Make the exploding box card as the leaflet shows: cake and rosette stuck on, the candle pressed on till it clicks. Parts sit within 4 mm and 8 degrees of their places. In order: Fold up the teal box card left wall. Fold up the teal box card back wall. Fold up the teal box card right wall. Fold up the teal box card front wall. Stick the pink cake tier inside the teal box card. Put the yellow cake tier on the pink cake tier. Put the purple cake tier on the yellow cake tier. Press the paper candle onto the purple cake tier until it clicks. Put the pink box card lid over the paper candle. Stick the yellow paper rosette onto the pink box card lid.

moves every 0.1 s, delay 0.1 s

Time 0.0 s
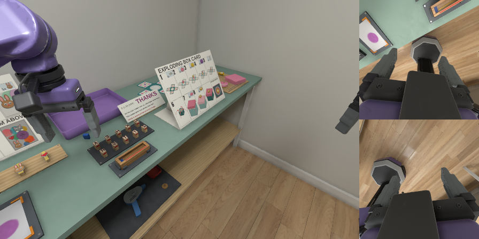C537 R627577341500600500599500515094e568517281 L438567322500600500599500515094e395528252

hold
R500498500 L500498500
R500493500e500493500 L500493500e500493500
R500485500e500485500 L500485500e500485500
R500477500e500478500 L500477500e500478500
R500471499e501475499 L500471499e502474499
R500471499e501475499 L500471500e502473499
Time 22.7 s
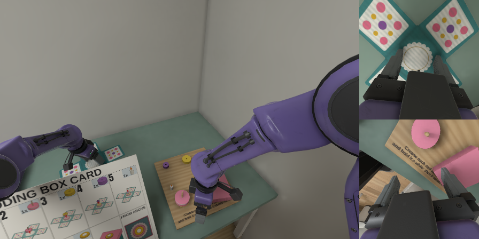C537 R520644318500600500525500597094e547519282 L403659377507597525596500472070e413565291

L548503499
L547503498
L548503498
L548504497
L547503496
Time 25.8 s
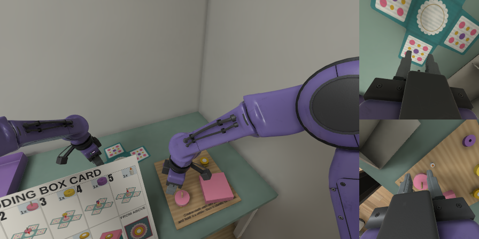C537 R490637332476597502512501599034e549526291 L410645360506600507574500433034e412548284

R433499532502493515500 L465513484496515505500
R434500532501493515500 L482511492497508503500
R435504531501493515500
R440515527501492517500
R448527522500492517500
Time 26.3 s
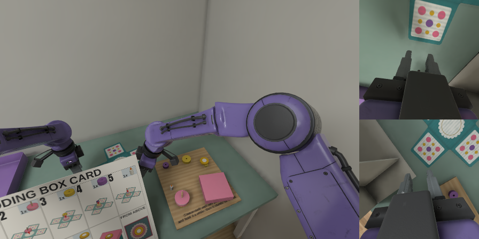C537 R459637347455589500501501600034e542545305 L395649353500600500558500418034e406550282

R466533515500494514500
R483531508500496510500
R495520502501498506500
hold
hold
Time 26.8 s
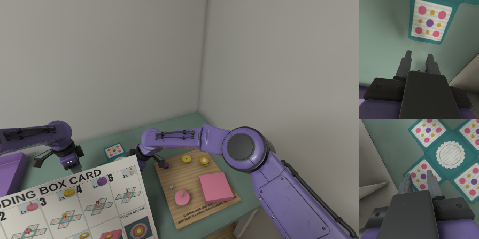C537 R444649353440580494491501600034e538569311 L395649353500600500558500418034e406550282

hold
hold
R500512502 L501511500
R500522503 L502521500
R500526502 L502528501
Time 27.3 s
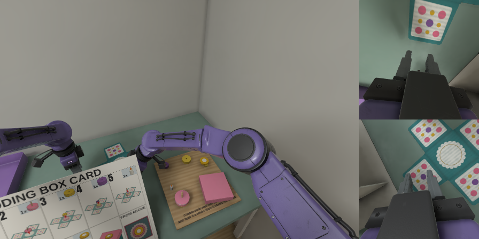C537 R444652354439579495491500600034e538572312 L395651353500600500558500418034e406552284

R500520501 L502526501
R501512500 L503519501
L504512501
R501504499500499500500 L503506503
L503502504
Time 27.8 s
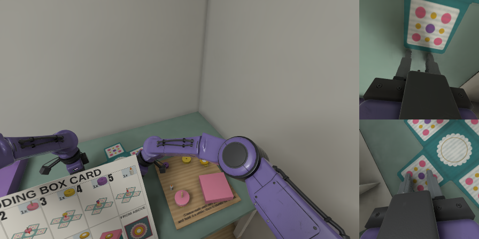C537 R444658354439579495491500600034e537576312 L396660354500600500558500418034e407557286

L504501504
hold
L504498503
L504496503
L505492503
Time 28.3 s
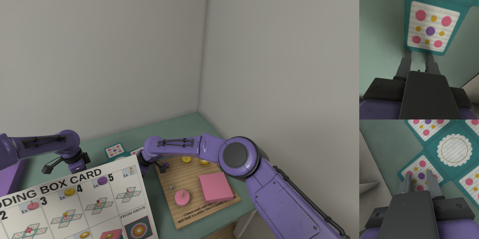C537 R444658354439579495491500600034e537576312 L397660355500600500558500418034e408558287

L506489503
L507485504
L507481505
L507479506
L509478507
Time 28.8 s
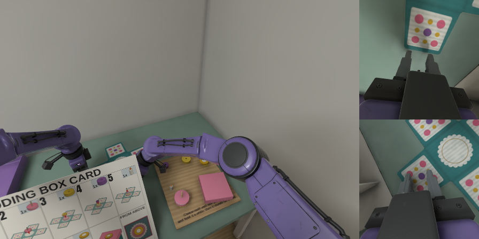C537 R444658354438579494491500600034e537576312 L399654356500600500558500418034e409554286

L510478508
L511480508
L515481511
L520484515
L524488518501500499500
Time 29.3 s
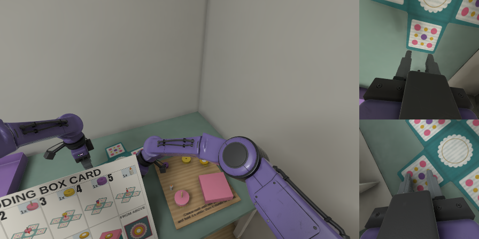C537 R444658354438579494491500600034e537576312 L405644360500600500558500418034e413551286

L526493519501500498500
L526499519503500496500
L526504519505500493500
L525512518506500492500
L523518518505500493500
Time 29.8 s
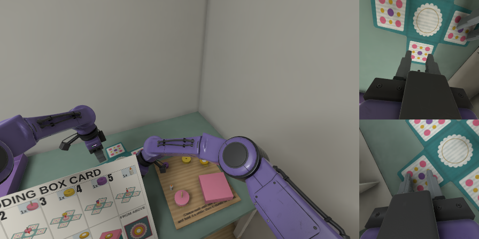C537 R444658354438579494491500600034e537576312 L416642368505600503558500418034e417554289

L521524516504500494500
L518525513504500495500
L513525510504500495500
L509523507503500495500
L505518505
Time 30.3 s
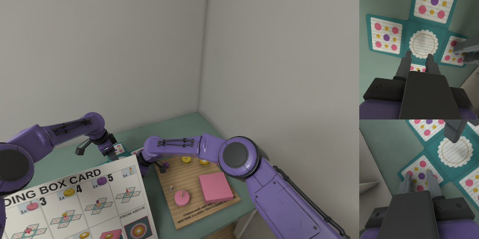C537 R444658354438579494491500600034e537576312 L425651375514598510558500418034e418563292

L503513504
L502507502501500500500
hold
hold
hold
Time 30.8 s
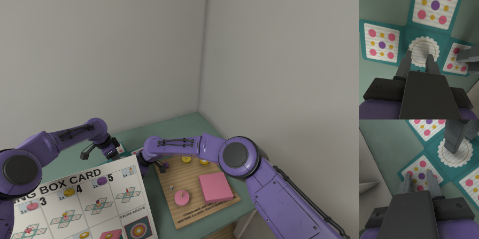C537 R444658354438579494491500600034e537576312 L427657376517598512558500418034e419567294

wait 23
L499501501
hold
hold
L500501501
hold
hold
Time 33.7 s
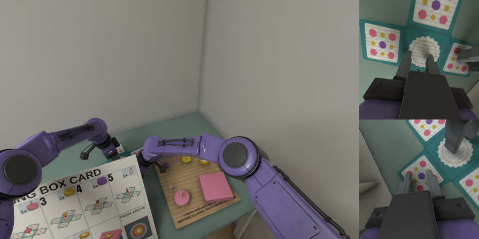C537 R444658354438579494491500600034e537576312 L427657376517598512558500418034e419568294

L495490497
L489478493499501501500
L481463489
L476455485498502502500
L467457479497502504500
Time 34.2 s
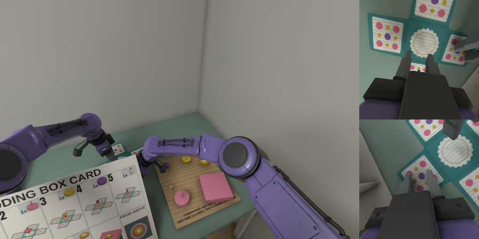C537 R444658354438579494491500600034e537576312 L421645373515598511557501418034e415557290

L459466473495502506500
L450482467494501508500
L447496465493500509500
L453515469493500509500e485496490
L464529477494500507500
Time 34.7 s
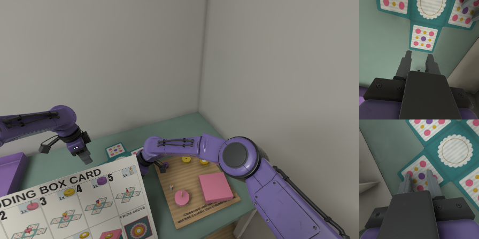C537 R444658354438579494491500600034e537576312 L401638359504600503556501417034e407547282

L479535487
L491530494
L497518499
L499508500500500501500
hold
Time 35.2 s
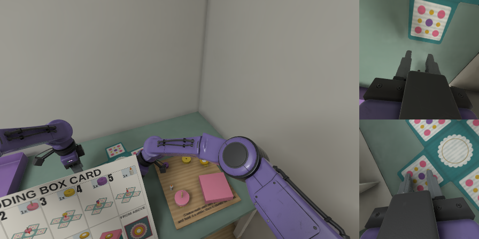C537 R444658354439579494491500600034e537576312 L395649355500600500556500417034e405552283

hold
hold
L500511501
L501521501
L502528501
L502526502500499500500
